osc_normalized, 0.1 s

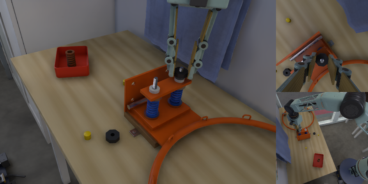R 690 757 163, 0 0 -100, 72 70 0, 34. Camera 1007 358 465, -61 50 -62, 60 80 5

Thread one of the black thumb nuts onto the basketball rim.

[0.000, 0.000, 0.000, 0.001, -0.001, -0.251, 0.68]
